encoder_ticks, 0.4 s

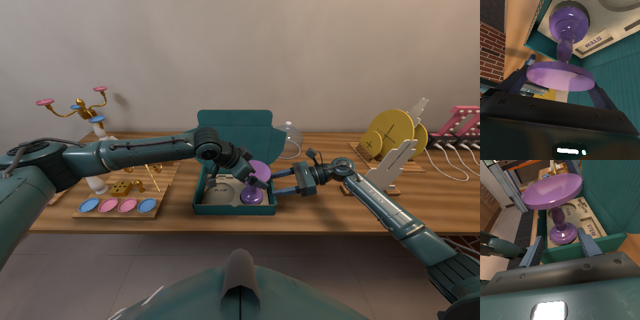R joints 29 40 -32 90 -69 68 -74, 472 -119 95, 4 93 -37, 100 -4 0, 65. L joints 80 29 -89 105 71 -49 15, 477 -47 145, 28 -59 -76, 90 43 0, 109. Torso joints 404. Base. Head 0 41. Camera 114 0 520, 75 0 -66, 0 -100 0
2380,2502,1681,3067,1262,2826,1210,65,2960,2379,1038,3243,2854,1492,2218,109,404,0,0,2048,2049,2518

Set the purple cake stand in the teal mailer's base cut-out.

2380,2502,1681,3067,1262,2826,1210,65,2946,2383,1032,3243,2840,1502,2218,103,404,0,0,2048,2049,2517
